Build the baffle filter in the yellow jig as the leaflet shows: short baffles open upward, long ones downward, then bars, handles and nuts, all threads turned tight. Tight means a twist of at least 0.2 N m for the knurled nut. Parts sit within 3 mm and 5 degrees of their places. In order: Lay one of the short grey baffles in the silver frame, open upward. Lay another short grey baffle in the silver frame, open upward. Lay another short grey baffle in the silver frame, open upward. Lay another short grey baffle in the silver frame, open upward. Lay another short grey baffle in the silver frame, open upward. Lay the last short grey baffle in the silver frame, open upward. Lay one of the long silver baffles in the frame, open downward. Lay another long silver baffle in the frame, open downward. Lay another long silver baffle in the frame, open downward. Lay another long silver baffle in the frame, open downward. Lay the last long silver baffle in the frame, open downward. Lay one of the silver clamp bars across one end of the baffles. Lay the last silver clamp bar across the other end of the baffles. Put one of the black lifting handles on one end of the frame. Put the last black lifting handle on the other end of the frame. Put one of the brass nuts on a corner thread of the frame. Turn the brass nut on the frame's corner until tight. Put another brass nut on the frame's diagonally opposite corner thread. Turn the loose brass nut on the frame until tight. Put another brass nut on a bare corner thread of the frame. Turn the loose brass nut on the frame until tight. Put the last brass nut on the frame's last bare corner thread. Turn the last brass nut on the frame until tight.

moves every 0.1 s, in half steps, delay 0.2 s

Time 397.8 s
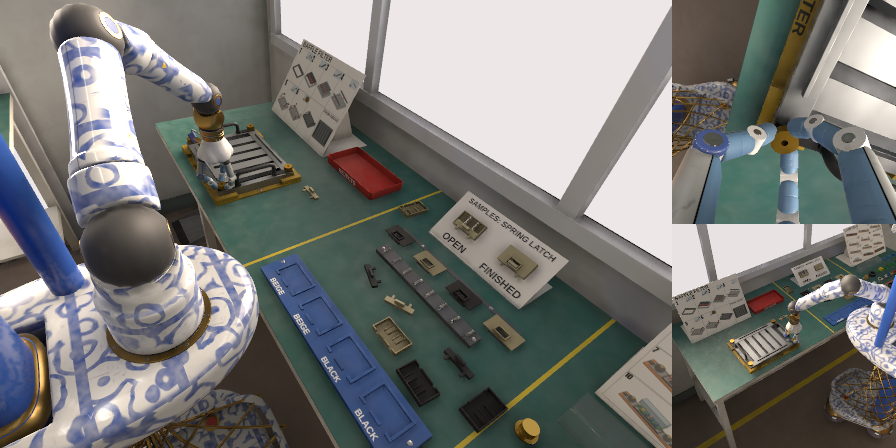C541 R423659466500600500592500538018t500484645i516503645m488514645e402548404

Rt501526484i462494473m527470472
Rt501529481i459492468m529468467
R500498498500504500500t501529481
R502498498500516500500t501529481i458493468m529467467
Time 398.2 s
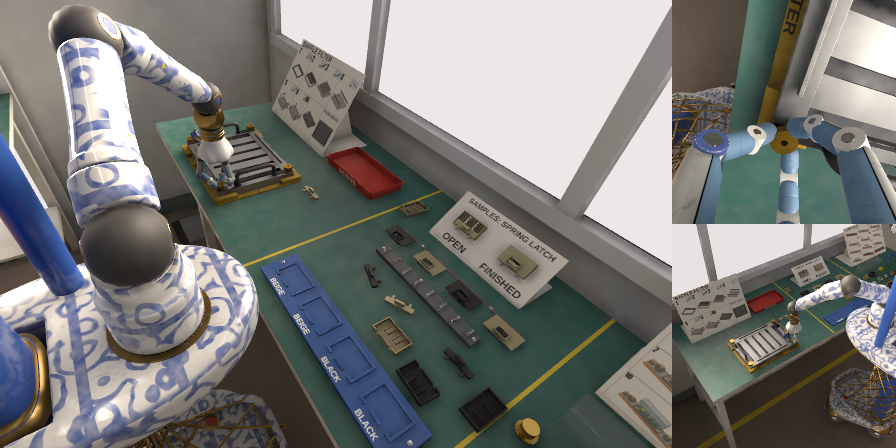C541 R423659467500600500594500533018t500484645i516502645m488513645e402548404

R502496498500530500500t501529481i458494468
R502496498500542500500
R502498498500548500500t501529481i458495468m528466467
R502498498502540500500t501529481m528465467
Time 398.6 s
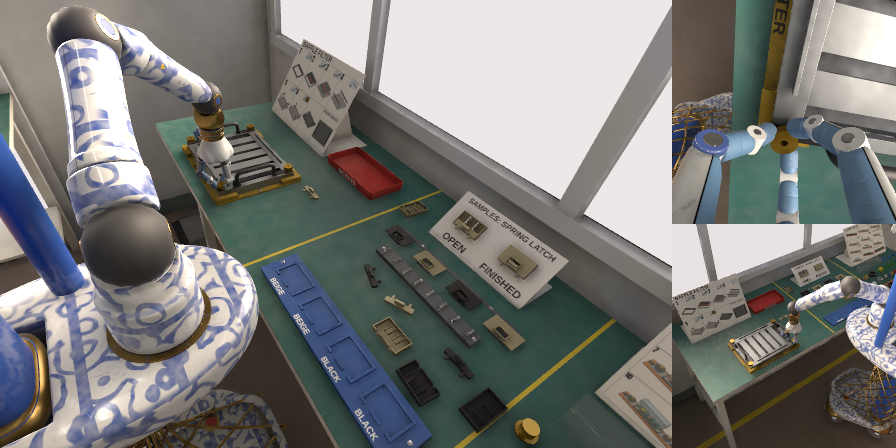C541 R423659467500600500599500515018t500484645i516503645m488513645e400549404

R502496498502528500500t501529482
R502496498500516500500t501529482i457496469m528464467e489504498
Rt502529481i457497468
Rt502529481m527464466
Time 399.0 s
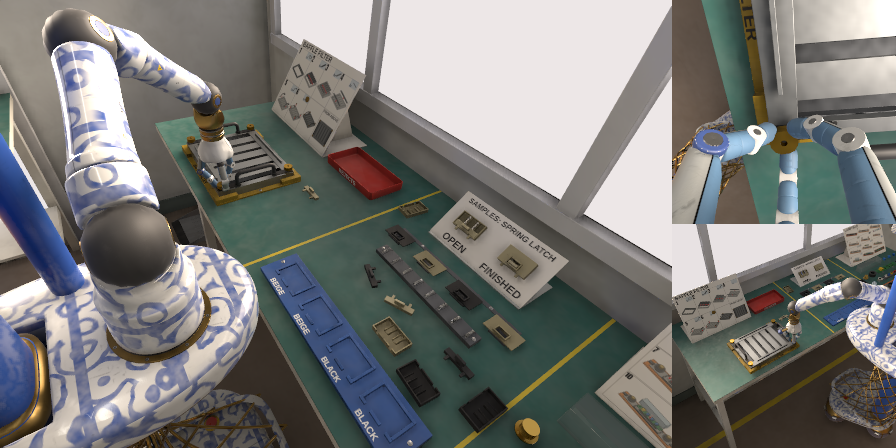C541 R423659467500600500600500495018t500484645i516503645m487513645e399550404

Rt502529481i457497468
Rt501523487i464496476m526470474
Rt500508496i488497494m510490494
Rt500499500i501500500m501500500
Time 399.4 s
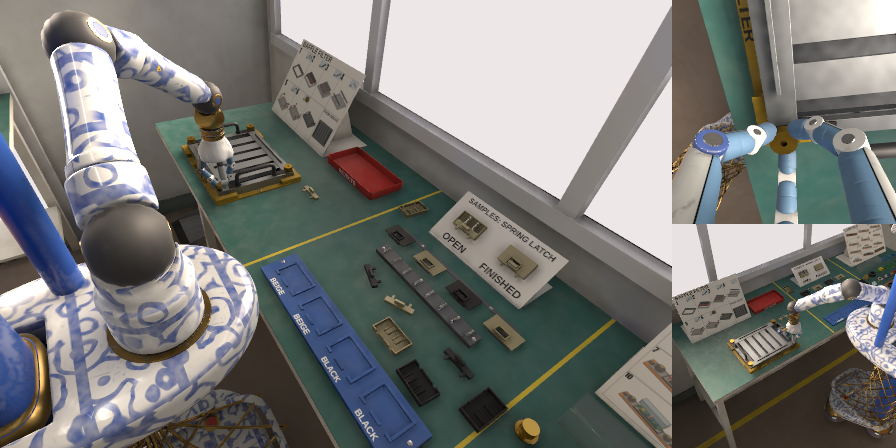C541 R423659467500600500600500494018t500484645i515504645m486512646e398551404

Rt500499500m499500500
R500498498t500499500i500502500m498500500
Rt500499500i500502500m498500500
Rt500495500i504505500m494502500
Rt500492500i506508500m492501500
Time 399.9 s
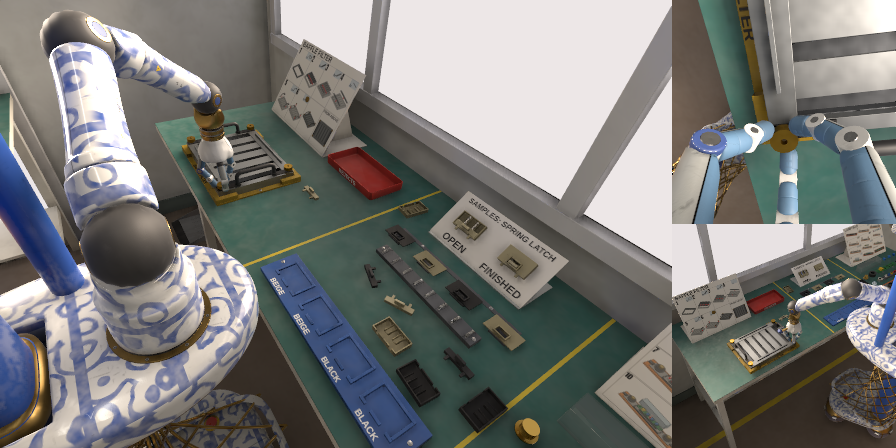C541 R423659466500600500600500493023t500481646i519504646m485514646e398550404

Rt500494501i505509501
Ri502506501m496499501
hold
hold
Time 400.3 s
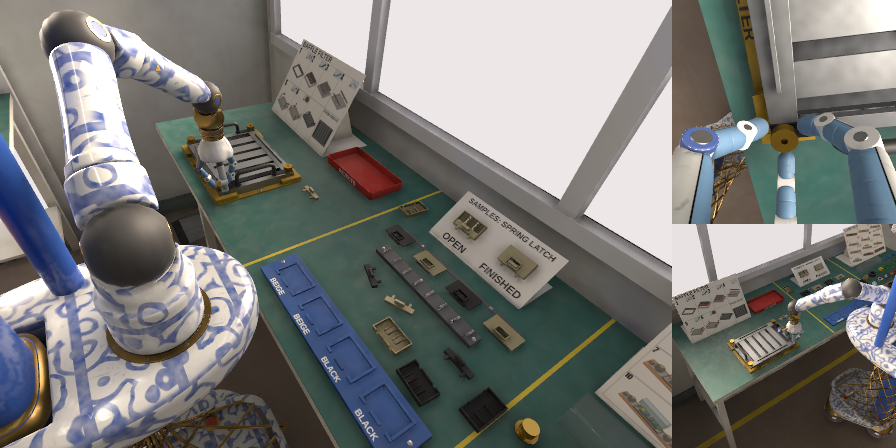C541 R423659466500600500600500493037t500473646i524512646m478515646e398550404

Rt500499500
R500500500500494500500
R500500500500482500500m499500500
R500498500500446500500
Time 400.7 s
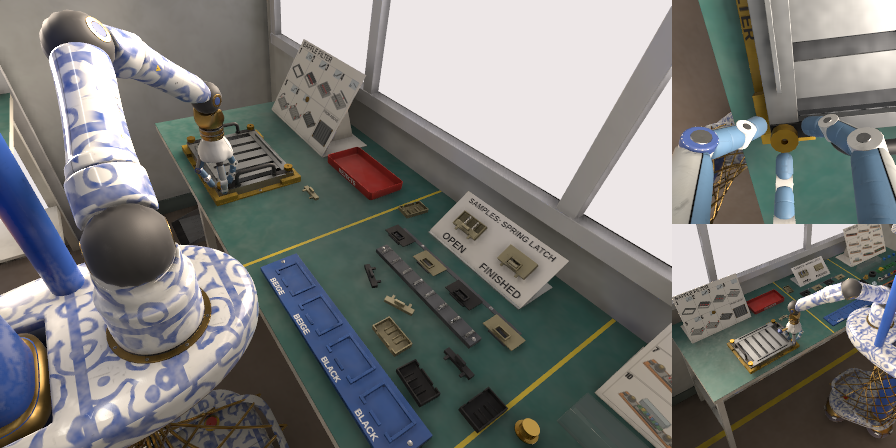C541 R423659466500600500600500493039t500473646i524514646m477514647e398550404

R502498500500408500500
R502498500500388500500
R500500500500384500500e533484503
R500498500500384500500
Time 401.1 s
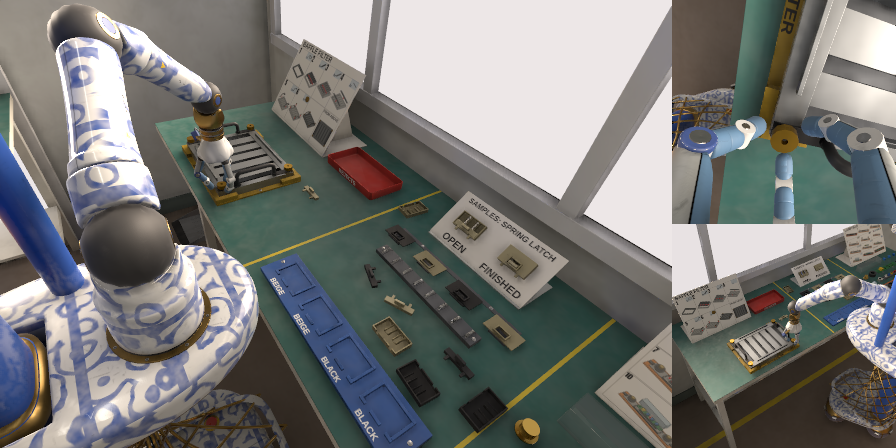C541 R423659466500600500587500550040t500472646i524514646m476514647e403547404

R500498500500392498500
R500498500500428500500
R500500500498466500500
hold
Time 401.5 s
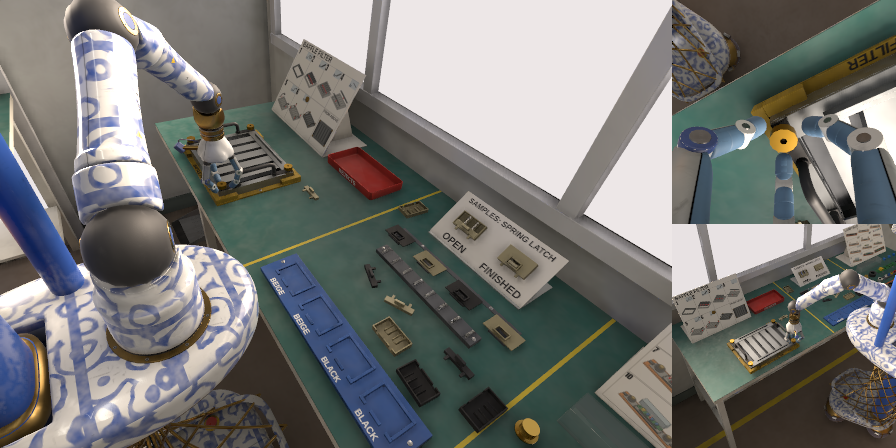C541 R423659466500600500532500595040t500472646i524514646m476514647e410544405

R500500500500498500500
hold
hold
Rt500503500i498499500m503498499
Rt500508500i493496500m508495499
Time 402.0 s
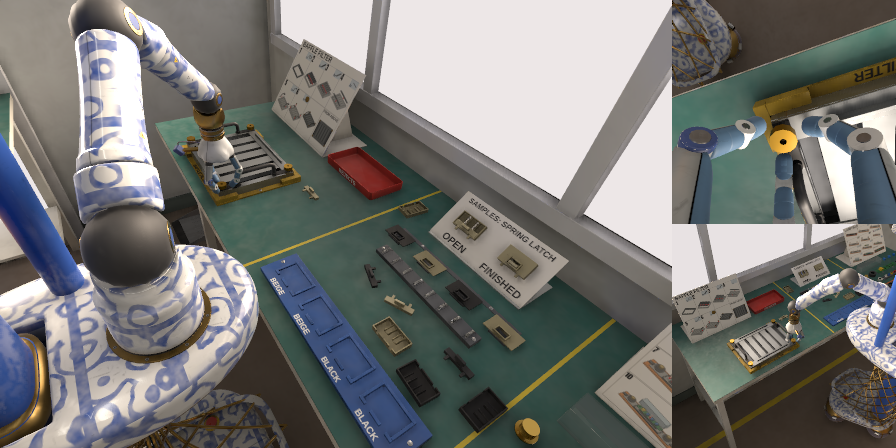C541 R423659466500600500527500596040t500472646i524514646m476514647e410544405

Ri494497500m506497500
Rt500508497i489493495m512493495
Rt500501500i499499500m501500500
Rt500499500i498498501
Rt500511495i488493494m514492493
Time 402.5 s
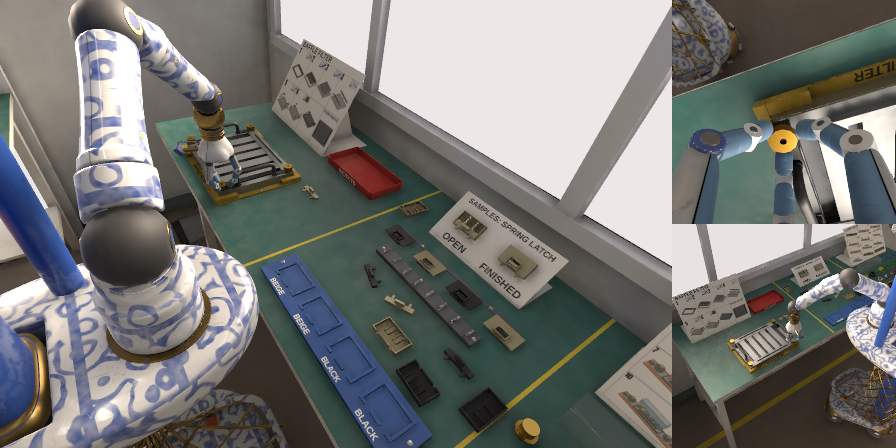C541 R423659466500600500527500596023t500480646i516509645m483510646e410544405

Rt500524487i473484480m529483480
Rt500527484i468482474m534481474
Rt500521489i474485482m527484481
Ri475485482m527485481
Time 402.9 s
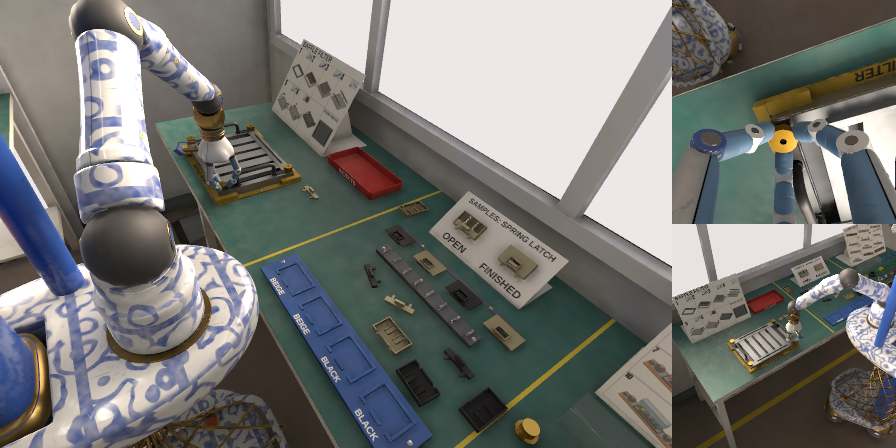C541 R423659466500600500527500596019t500482645i515509645m484509645e410545405

hold
R500498498500504500500
R500498498500516500500
R500498500500530500500
R500498500500544500500
R498498500500548500500t500522487i471486479m527483479e479508497
R498498500500542500500t500525485i466485475m529480476
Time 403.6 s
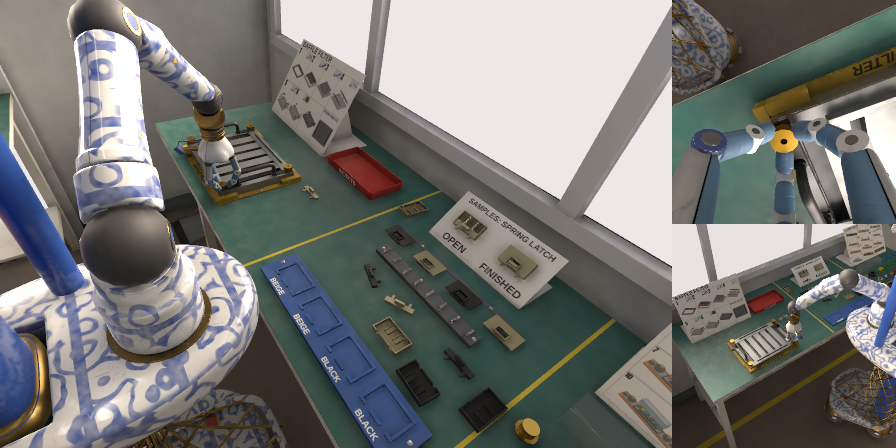C541 R423659466500600500538500593019t500482645i516507645m485509645e409545405

R498498500502530500500t500528482i463485471m530477472
Rt500529481i462486469m531474469
R500498500500504500500i462487470
Rt500526484i464489474m529474473
